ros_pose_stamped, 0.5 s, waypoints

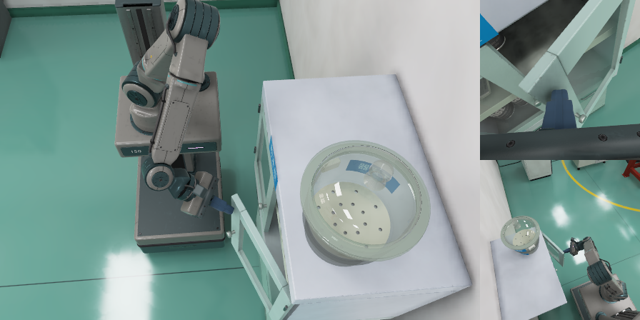R 467 223 1085, 21 74 -64, 87 -44 -21, 0. Camera 875 201 2068, -49 6 -87, 8 100 2
pose: {position: {x: 0.4674, y: 0.2229, z: 1.0849}, orientation: {x: -0.793, y: -0.439, z: -0.299, w: 0.300}}
gripper: {position: 0.0000}

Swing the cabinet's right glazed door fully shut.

pose: {position: {x: 0.4426, y: 0.3087, z: 1.0851}, orientation: {x: -0.776, y: -0.461, z: -0.293, w: 0.314}}
gripper: {position: 0.0001}
